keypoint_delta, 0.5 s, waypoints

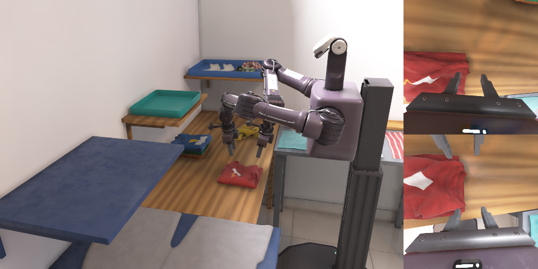R 264 753 1542, -16 96 23, 29 -17 94, 48. L 133 754 1577, 17 98 13, 29 -18 94, 48. Base. Camera 1624, -1 39 92, 100 3 0

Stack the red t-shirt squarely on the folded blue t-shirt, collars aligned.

R500501500500501499500501499 L500502501500500499500500499 B500500500
